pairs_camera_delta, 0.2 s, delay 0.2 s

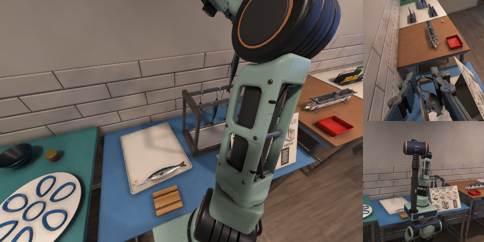R 224 -351 507, 78 20 59, 34 65 -68, 29. Base. Head -19 44. Camera 742, 0 -72 -69

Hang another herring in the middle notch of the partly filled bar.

position x=+0 y=+73 z=+68 rotation rx=-0.2 ry=-2.2 rz=-0.5 grip=-4 | base forward=+0 left=+0 turn_left=+0.0
